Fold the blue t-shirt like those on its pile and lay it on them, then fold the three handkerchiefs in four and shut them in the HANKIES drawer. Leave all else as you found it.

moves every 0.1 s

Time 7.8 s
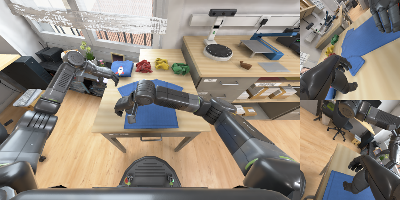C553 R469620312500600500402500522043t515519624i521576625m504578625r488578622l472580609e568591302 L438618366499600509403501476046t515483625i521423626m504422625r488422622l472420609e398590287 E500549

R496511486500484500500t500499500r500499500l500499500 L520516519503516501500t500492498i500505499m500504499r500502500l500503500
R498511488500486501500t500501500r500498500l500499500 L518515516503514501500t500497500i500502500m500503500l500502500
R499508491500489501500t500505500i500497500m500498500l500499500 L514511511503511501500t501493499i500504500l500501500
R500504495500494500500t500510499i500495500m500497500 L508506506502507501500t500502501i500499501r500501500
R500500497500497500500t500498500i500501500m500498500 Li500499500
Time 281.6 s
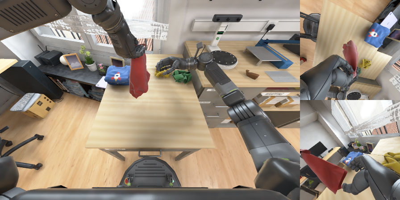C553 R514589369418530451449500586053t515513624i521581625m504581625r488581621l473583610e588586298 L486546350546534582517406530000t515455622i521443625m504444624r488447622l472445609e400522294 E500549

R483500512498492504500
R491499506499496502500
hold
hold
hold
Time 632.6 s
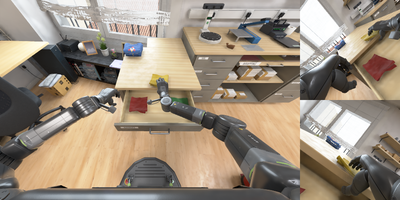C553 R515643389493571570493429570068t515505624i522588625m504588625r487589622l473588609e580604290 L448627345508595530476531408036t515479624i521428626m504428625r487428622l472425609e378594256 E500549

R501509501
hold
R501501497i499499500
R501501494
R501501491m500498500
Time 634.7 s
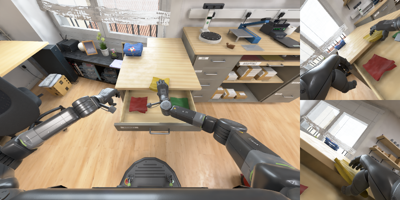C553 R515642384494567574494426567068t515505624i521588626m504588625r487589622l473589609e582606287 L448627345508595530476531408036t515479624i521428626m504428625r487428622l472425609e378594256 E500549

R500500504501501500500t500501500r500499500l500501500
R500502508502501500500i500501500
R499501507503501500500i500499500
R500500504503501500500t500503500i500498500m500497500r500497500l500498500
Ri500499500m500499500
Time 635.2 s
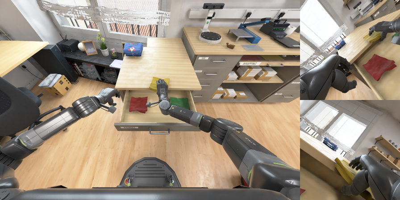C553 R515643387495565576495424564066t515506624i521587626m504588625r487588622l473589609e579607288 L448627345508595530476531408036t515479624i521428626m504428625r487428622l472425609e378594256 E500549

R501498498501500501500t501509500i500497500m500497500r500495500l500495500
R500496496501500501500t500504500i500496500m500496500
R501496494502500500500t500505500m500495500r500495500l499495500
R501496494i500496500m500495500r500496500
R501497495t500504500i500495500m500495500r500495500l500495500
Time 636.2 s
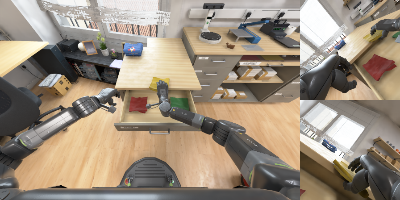C553 R515640384495563578495422563041t515519624i521575626m504574625r487575622l472576609e581607287 L448627345508595530476531408036t515479624i521428626m504428625r487428622l472425609e378594256 E500549

R501494496t500504500i500494500m500495500r500495500l500495500
R501495496t500504500i500494500m500496500r500496500l500496500
R501495497t500504500i500494500m500495500r500495500l500495500
R501495497t500504500m500496500r500496500l500496500
R501494498t500504500i500495500m500495500r500495500l500495500
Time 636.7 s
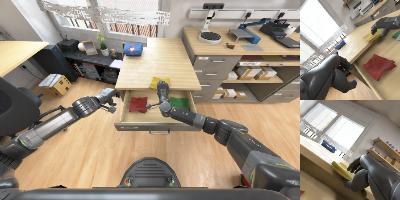C553 R515638382495563578495422563027t515524624i521566626m504567625r487567622l473569609e583607286 L448627345508595530476531408036t515479624i521428626m504428625r487428622l472425609e378594256 E500549

R501493499t500504500m500496500r500496500l500496500
R501493499t499505500i500494500m500495500r500495500l500495500
R500494499t499505500m500496500r500496500l500496500
R501496500t500505500
R501497500t500502500i500498500m500499500r500497500l500497500
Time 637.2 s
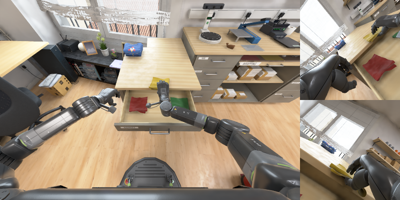C553 R515635382495563578495422563014t515531624i521560626m504560625r487561622l473563609e584606287 L448627345508595530476531408036t515479624i521428626m504428625r487428622l472425609e378594256 E500549

R501498499t501506498i500495498m500498499r500492500l500493500
Rt500502500i500498500m500498500r500498500l500498500
Rt500502500i500498500m500499500r500497500l500497500
R501500499t500506498i500497499m500499499r500498500l500498500
Rt500501500i501500500m500498500r500501500l500501500
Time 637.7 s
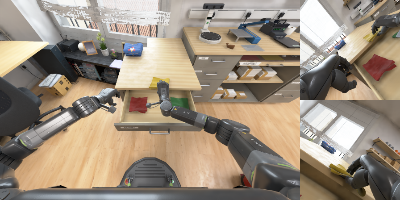C553 R515635382495563578495422563007t515535624i521556625m504559625r487556622l473558609e584606287 L448627345508595530476531408036t515479624i521428626m504428625r487428622l472425609e378594256 E500549

Rt500502500i500499500m500499500r500498500l500498500
R500500498t500505499i500497499m500498500r500497500l500497500
R500502498t501514495i499492497m500497498
Rt502517493i499490496m500495498r500497500l500497500
R501500499t500496502i500502501m500496501r500495500l500496500
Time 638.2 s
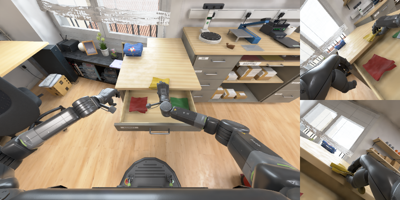C553 R515636382495563578495422563000t515540623i521555625m504556624r487553622l473554609e584606286 L448627345508595530476531408036t515479624i521428626m504428625r487428622l472425609e378594256 E500549

Rt500495502m500497501r500494500l500495500
Rm500496501
Rm500495500
Rm500495500
Rm500495500l500499500
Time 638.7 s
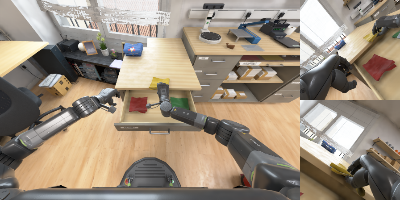C553 R515636382495563578495422563003t515535625i521556625m504550626r487547622l473549609e584606286 L448627345508595530476531408036t515479624i521428626m504428625r487428622l472425609e378594256 E500549

Rt501510498i500495499m500499499r500501500l500501500
Rt501518494i500491497m500498497l500500499
Rt502523492i499489496m501496497
Ri499489496r500499500l500499500
hold
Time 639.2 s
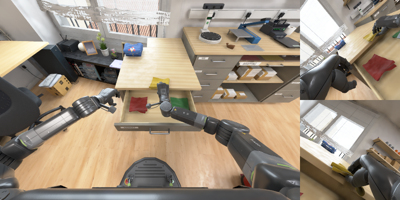C553 R515636382495563578495422563000t515539624i521554625m504552626r487548622l473549609e584606286 L448627345508595530476531408036t515479624i521428626m504428625r487428622l472425609e378594256 E500549

hold
Rm500492496
hold
R501499496499500500500
R501499493497499500500
R502499490496498500500
R502499489495497500500
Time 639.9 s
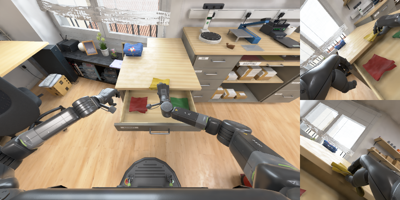C553 R515636379494566575494424565000t515538625i521554625m504552626r487547622l473549609e586606285 L448627345508595530476531408036t515479624i521428626m504428625r487428622l472425609e378594256 E500549

R501500488495497499500
R501500488495497499500
R502502488494497500500e510494500
R502504488494497500500
R502507489494497499500
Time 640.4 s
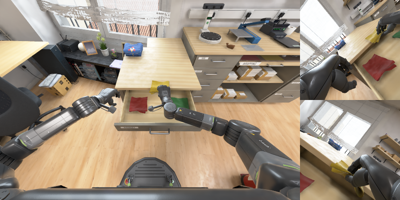C553 R516638373491573568490431572000t515538625i521554625m504552626r487547622l473549609e591604284 L448627345508595530476531408036t515479624i521428626m504428625r487428622l472425609e378594256 E500549

R501510489493497499500
R502511489493497499500
R501511489493496499500
R501512489494496499500
R501511489494497499500
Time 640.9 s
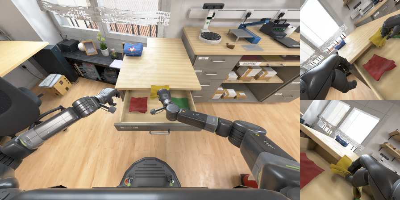C553 R516644367488581558484441579000t515538625i521554625m504552626r487546622l473549609e594603283 L448627345508595530476531408036t515479624i521428626m504428625r487428622l472425609e378594256 E500549

R501512489494498499500
R500511489494498498500
R500511488494498498500e504496501
R501510488495498499500e504496501
R501509489495498499500
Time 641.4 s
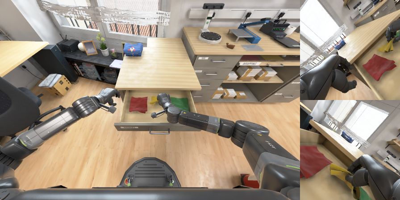C553 R516651361488587549479450584000t515538625i521554625m504552626r487546622l473549609e596602283 L448627345508595530476531408036t515479624i521428626m504428625r487428622l472425609e378594256 E500549

R501509488495499499500
R501508488496499499500
R501508487496499499500
R500505489497499499500
R500503492
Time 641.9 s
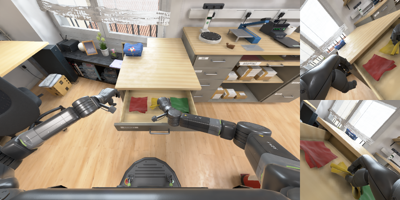C553 R516656355489590542477457587000t515538625i521554625m504552626r487546622l473549609e597602282 L447627345508595530476531408036t515479624i521428626m504428625r487428622l472425609e378594256 E500549

R501502496499500500500
R501500498499500500500
hold
hold
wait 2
R499503501
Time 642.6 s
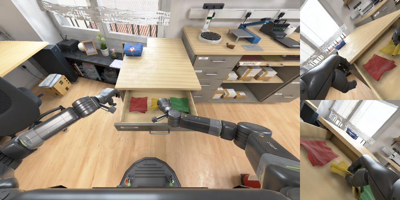C553 R516656354489591541476458588000t515538625i521554625m504552626r487546622l473549609e598602281 L447627345508595530476531408036t515479624i521428626m504428625r487428622l472425609e378594256 E500549

R499508502
R498510502501501501500
R499509502
R499509502501501500500
R499508501r500501500
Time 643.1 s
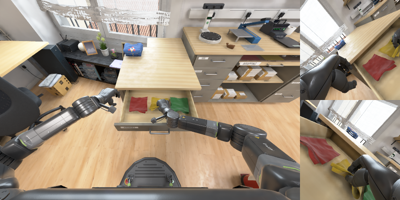C553 R516661355489590542478457587000t515538625i521554625m504552626r487546622l473549609e595605281 L448627345508595530476531408036t515479624i521428626m504428625r487428622l472425609e378594256 E500549

R499505499t501516494i500492497m500496497r500503500l499503500
R500500498499500500500t500507498i500498499m500501499r500507500l499505500
R500498497498500500500t500496500i500505500m500508500r500511500l499510500
R500498496497500499500t499499500i500502500m500504500r500508500l500506500
R500498496t499492500i500508500m500509500r501508499l500508500
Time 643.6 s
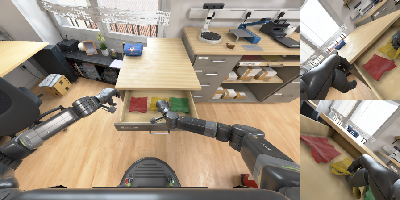C553 R515662354490591540478459588005t515537624i521557625m504557626r487556622l472557609e594605281 L448627345508595530476531408036t515479624i521428626m504428625r487428622l472425609e378594256 E500549

R500498496498500499500t500497500i500502500m500502500r500503500e501495504
R500498496497500500500t500493500i500507500m500507500r500508500l500508500
R500498496497500500500t500498500i500501500m500501500r500503500l500504500
R500498496t500493500i500507500m500507500r500507500l500508500
R500498496498500499500t500498500i500501500m500501500r500502500l500502500
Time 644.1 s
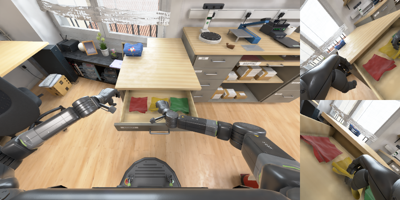C553 R515662352491593536477463590017t515531624i521563625m504563626r488563621l472565609e595603282 L448627345508595530476531408036t515479624i521428626m504428625r487428622l472425609e378594256 E500549

R500498496497500499500t500493500i500507500m500507500r500507500l500507500
R499497496t500495500i500505500l500505500
R500498497499500500500
R500499498r500502500
hold
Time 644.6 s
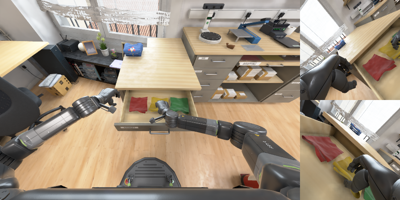C553 R514662351492594533477466591031t515524624i521570625m504570626r487571621l472572609e595603283 L448627345508595530476531408036t515479624i521428626m504428625r487428622l472425609e378594256 E500549

hold
R501498499t500499500l500501500
R501496498499500500500i500501500m500501500r500501500
R501492497
R500489496
R500484496
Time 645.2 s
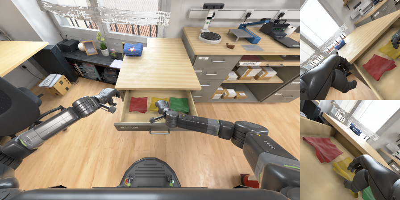C553 R514659350492594532477467591033t515523624i521571625m504571626r487572622l472573609e596602283 L448627345508595530476531408036t515479624i521428626m504428625r487428622l472425609e378594256 E500549

R501478497
R501470497501500500500e507488505
R500466496502500500500e507487506
R500464496503500501500e507488505
R501467495503500501500e507490502
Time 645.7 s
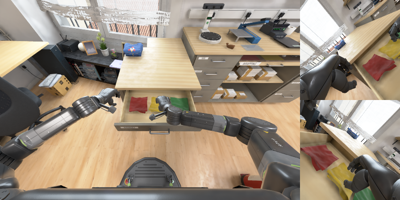C553 R514644348491593535477464591033t515523624i521571625m504571626r487572622l472573609e600596285 L448627345508595530476531408036t515479624i521428626m504428625r487428622l472425609e378594256 E500549

R502474489504500501500e508494497
R503481481506499502500e510499491
R505485469508499502500e514505484
R506487458509499502500e516508478
R506489449508499502500e516509474
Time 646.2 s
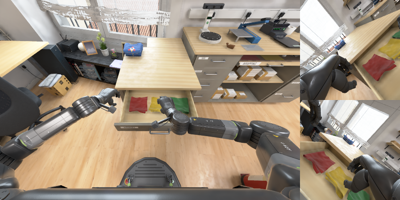C553 R516633336488588545477453585033t515523624i521571625m504571626r487572622l472573609e606597279 L448627345508595530476531408036t515479624i521428626m504428625r487428622l472425609e378594256 E500549

R507491446508498502500e515510471
R506494449509498502500e512511471
R504497454509499503500e509511473
R502501459509499503500e505512474
R502505464510499503500e503512475
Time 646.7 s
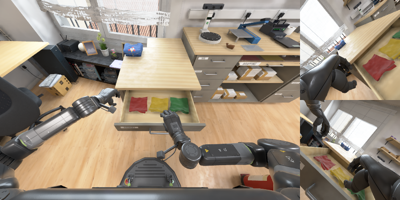C553 R518631312483579558478439576033t515523624i521571625m504571626r487572622l472573609e612602265 L447627345508595530476531408036t515479624i521428626m504428625r487428622l472425609e378594257 E500549

R501510466511499503500e501513475
R501513468511500503500e500512476
R501516472511500503500e498511480
R500517477511499503500
R500518484510499503500
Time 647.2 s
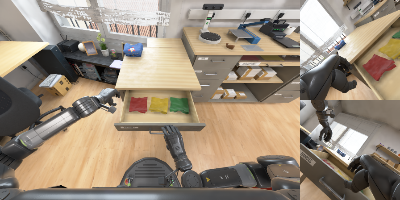C553 R519637297479565573481424562033t515523624i521571625m504571626r487572622l472573609e611608253 L447627345508595530476531408036t515479624i521428626m504428625r487428622l472425609e378594257 E500549

R500518490510500503500
R499519495510500503500
R498521498510501503500
R498522500509501503500
R497523501509501503500
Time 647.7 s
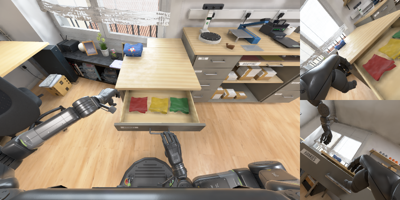C553 R518647294476549584486413547033t515523624i521571625m504571626r487572622l472573609e605615250 L447627345508595530476531408036t515479624i521428626m504428625r487428622l472425609e378594257 E500549

R497525501509501503500
R496525501509502502500e477516501
R496522500508501502500
R497517501506501502500
R499510500
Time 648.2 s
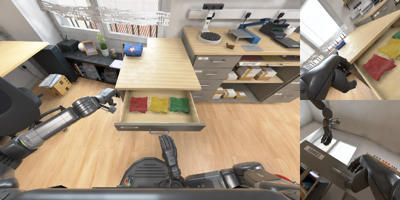C553 R516658294475534591491406533033t515523624i521571625m504571626r487572622l472573609e595622250 L448627345508595530476531408036t515479624i521428626m504428625r487428622l472425609e378594257 E500549

hold
hold
hold
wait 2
R501500502
hold
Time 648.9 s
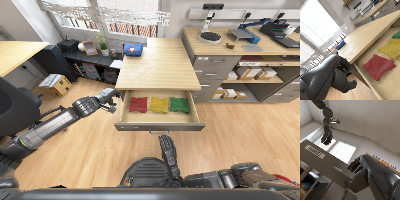C553 R516659295476534591491406533033t515523624i521571625m504571626r487572622l472573609e594622250 L447627345508595530476531408036t515479624i521428626m504428625r487428622l472425609e378594257 E500549

hold
hold
R499500505
R498500510i500499500m500499500r500499500
R497500515501500500500
R497501517t501501500l500499500
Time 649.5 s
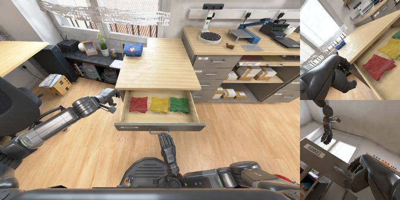C553 R515660298476534591491406532032t515523624i521570625m504570626r487571621l472573609e593622251 L447627345508595530476531408036t515479624i521428626m504428625r487428622l472425609e378594257 E500549

R496500519r500499500
R496500519m500499500
R496500516t500501500i500499500l500499500
R498500512501500501500
R499500506
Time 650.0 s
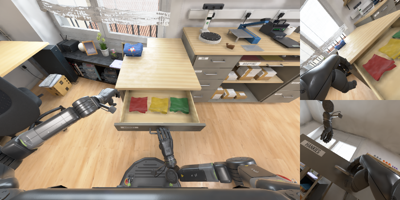C553 R513660307476533591492406532030t515524624i521569625m504569626r487570621l472572609e591622255 L448627345508595530476531408036t515479624i521428626m504428625r487428622l472425609e378594257 E500549

R500500502500500500500
hold
Rt500502500i500497500m500497500r500498500l500497500
Rt500504500i500495500m500494500r500496500l500495500
Rt500504500i500495500l500495500
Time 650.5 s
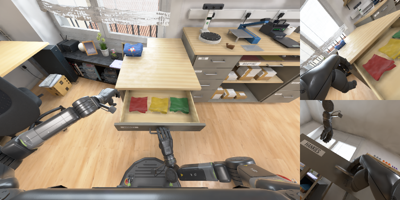C553 R513660308476533591492405532026t515526624i521567625m504567626r488568621l472569609e591623255 L448627345508595530476531408036t515479624i521428626m504428625r487428622l472425609e378594257 E500549

Rt500504500i500495500m500494500r500496500l500495500
Rt500504500i500495500m500494500r500496500l500495500
Rt500504500i500495500m500494500r500496500l500495500
Rt500504500i500494500m500494500r500496500l500495500
Rt500504500i500494500m500494500r500496500l500495500
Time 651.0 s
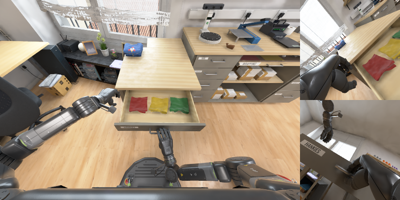C553 R513660308476533591492406532011t516532624i521559626m504558626r488562621l472562609e591623255 L448627345508595530476531408036t515479624i521428626m504428625r487428622l472425609e378594257 E500549

Rt499504500i500494500m500494500r500496500l500495500
Rt499504500i500494500m500495500r500496500l500495500
Rt500504500i500495499r500496500l500495500
Rt500505500m500498499r500496500l500496500
Rt500505500r500496500
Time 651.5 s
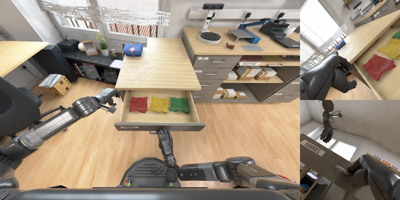C553 R513660308476533591492406532000t515538624i521552625m504551626r488556621l472554609e591622255 L448627345508595530476531408036t515479624i521428626m504428625r487428622l472425609e378594257 E500549

Rt500505500i499500500r500496500
Rt500504499i500498500m500499500r500492500l500495500
Rt501511496i499494498m500497499
Rt502517492i499489495m500495498
Rt502518492i499489495
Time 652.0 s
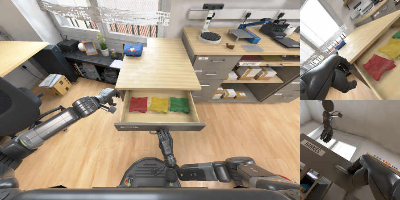C553 R513660308476533591492406532000t515541624i520551625m504548625r487547621l472549609e591623255 L448627345508595530476531408036t515479624i521428626m504428625r487428622l472425609e378594257 E500549

Rt502519492i499488495m500495498
R501498501i500489496
R501498505
R501498511
R500498517
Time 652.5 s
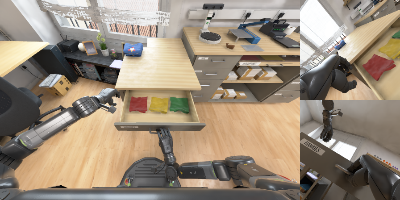C553 R513660310476533591491406532000t515541624i522549625m504547624r488546621l472549609e591622256 L447627345508595530476531408036t515479624i521428626m504428625r487428622l472425609e378594257 E500549

R500498520i498491496
R500498521
R501498520e498496512
R501498520
R500499520
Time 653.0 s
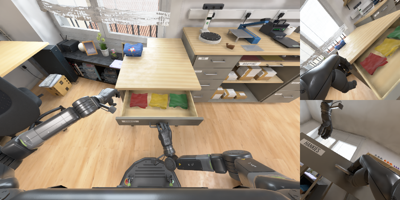C553 R513660321476532591492405531000t515541624i521549625m504547624r488546621l472549609e589621261 L447627345508595530476531408036t515479624i521428626m504428625r487428622l472425609e378594257 E500549

R500499520
R501498520t502515494i499493497m501498499
R501498519t503517493i498491496
R500499520t503518492m501497498
R500499519t502516494i499492497m500498499
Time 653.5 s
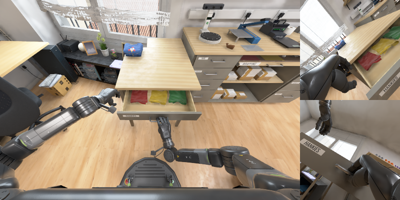C553 R513660331476532591492405531000t514541623i520550625m505547624r488546621l472549609e587620265 L447627345508595530476531408036t515479624i521428626m504428625r487428622l472425609e378594257 E500549

R500498519t503517493i500491496m500497498
R501499519t502516495i500492497m500498499
R501499520t503517493i499491496m500497498
R500498520t503518493
R500498519
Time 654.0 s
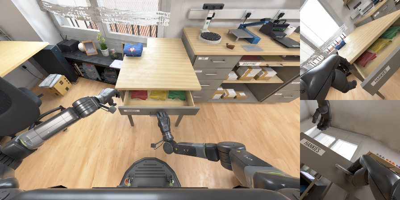C553 R513660341476532591492405531000t515542624i521549625m504547624r488546621l472549609e585619268 L448627345508595530476531408036t515479624i521428626m504428625r487428622l472425609e378594257 E500549

R500498519t502515494i499492497m500498499
R500498519t503517493i499491496m501497499
R500498519t503518493i499490496
R500499519e494496511
R500499519
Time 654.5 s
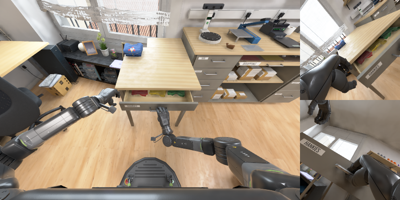C553 R513660351476532591492405531000t515542624i522549625m505547625r488546621l472549609e581618273 L448627345508595530476531408036t515479624i521428626m504428625r487428622l472425609e378594257 E500549

R500498519
R500498519
R500498519
R500498519
R500498519
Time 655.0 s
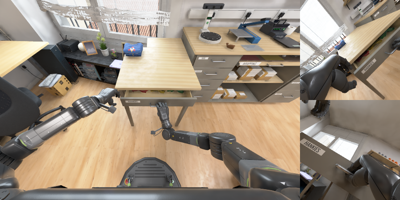C553 R513660360476532591492405531000t515542624i522549625m505547625r488546621l472549609e577617277 L447627345508595530476531408036t515479624i521428626m504428625r487428622l472425609e378594256 E500549

R500499519
R500499519
R500498518
R500498518
R500498519
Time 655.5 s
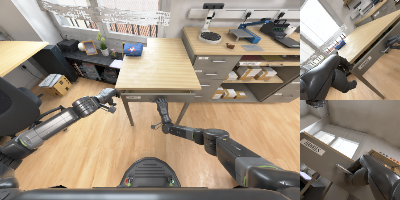C553 R513660370475532591492405531000t515542624i522549625m505547625r488546621l472549609e571616281 L447627345508595530476531408036t515479624i521428626m504428625r487428622l472425609e378594256 E500549

R500498517
R500498514
R500498509
hold
hold
hold
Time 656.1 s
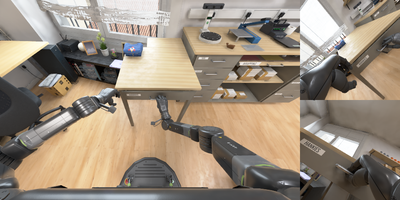C553 R513660375476533591492405532000t515542624i522549625m505547625r488546621l472549609e566615283 L448627345508595530476531408036t515479624i521428626m504428625r487428622l472425609e378594256 E500549

R500499501
R500499503
R500498505
R500498506
R500498507
